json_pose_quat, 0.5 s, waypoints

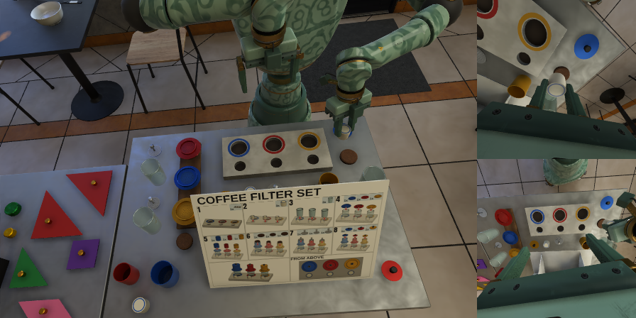R 441 -182 321, 0 0 -100, 0 100 0, 110. L 500 29 123, 18 4 -98, -19 98 0, 34. Base. Camera 950 -325 838, -52 4 -85, 22 97 -9
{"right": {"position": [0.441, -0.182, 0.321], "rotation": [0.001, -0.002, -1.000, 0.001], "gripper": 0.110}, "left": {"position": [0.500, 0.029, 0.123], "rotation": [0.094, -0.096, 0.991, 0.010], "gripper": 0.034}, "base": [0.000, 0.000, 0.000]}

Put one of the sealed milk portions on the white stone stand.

{"right": {"position": [0.441, -0.183, 0.321]}, "left": {"gripper": 0.028}, "base": [0.007, -0.101, 0.190]}
